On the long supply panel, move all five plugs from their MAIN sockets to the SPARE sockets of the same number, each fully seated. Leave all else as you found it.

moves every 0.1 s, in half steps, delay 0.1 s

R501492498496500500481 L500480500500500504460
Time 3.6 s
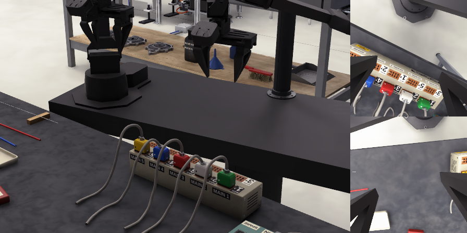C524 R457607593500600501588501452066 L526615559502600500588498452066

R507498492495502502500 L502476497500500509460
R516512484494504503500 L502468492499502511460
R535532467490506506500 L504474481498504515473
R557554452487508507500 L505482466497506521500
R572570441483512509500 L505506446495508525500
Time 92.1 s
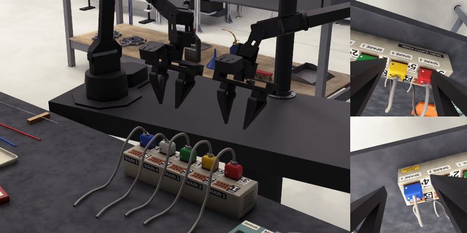C524 R494634570482596479582503442047 L532636543478593470577497437047

hold
hold
hold
hold
hold
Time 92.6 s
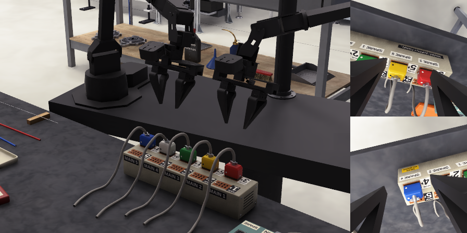C524 R494634570482596479582503442047 L532636543478593470577498437047

hold
hold
hold
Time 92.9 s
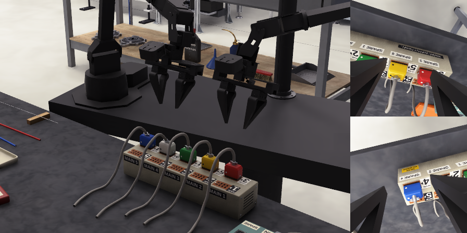C524 R494634570482596479582503442047 L532636543478593470577498437047

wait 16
R503468495
done
